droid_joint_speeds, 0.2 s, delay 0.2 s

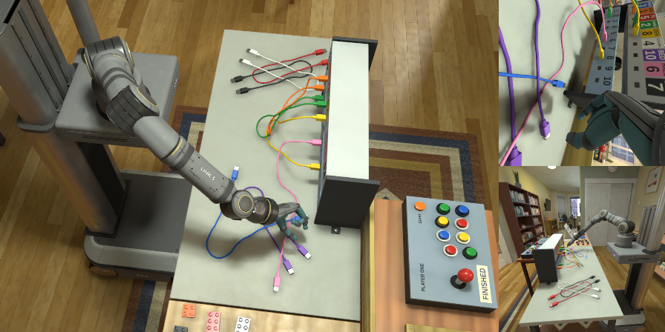R joints 63 64 32 80 -127 -23 11, 560 -290 78, 54 -39 -75, 59 81 0, 17, tips 13 19 104, 13 60 105, 6 36 62. Torso joints 583. Base. Camera 491 -824 1262, -6 51 -86, 99 12 0

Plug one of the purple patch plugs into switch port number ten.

[-0.02, 0.05, -0.02, -0.06, 0.01, -0.02, -0.01, 0.79, 0.000, 0.000, 0.000, 0.000, 0.000, 0.000, 0.000, 0.000, 0.000, 0.000, 0.000, 0.000, 0.00]
